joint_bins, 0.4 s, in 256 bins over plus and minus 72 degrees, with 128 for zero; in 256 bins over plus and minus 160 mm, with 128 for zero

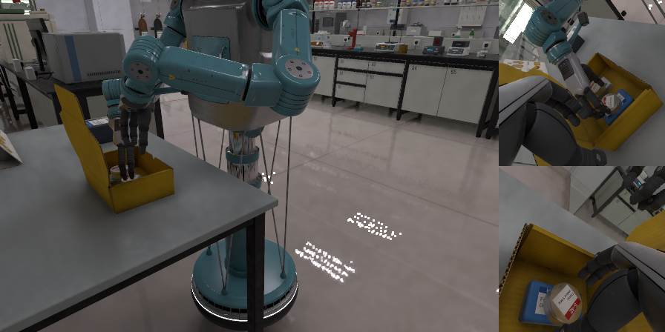R joints 34 11 -51 93 36 -66 -12, 430 33 876, 2 0 -100, 45 89 1, 73, tips 15 3 124, 21 90 125, 4 90 126. L joints 48 43 -43 99 88 -77 -57, 454 172 991, 10 -4 -99, 6 100 -3, 47, tips 15 -16 125, 21 -78 126, 4 -78 125. Torso joints 383. Base. Camera 717 878 1247, -59 -69 -41, -76 65 -1

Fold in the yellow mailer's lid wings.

137 152 137 153 171 113 89 194 128 128 128 128 128 128 128 128 128 156 105 124 89 138 104 78 124 128 128 128 128 128 128 128 128 128 128 128 128 128
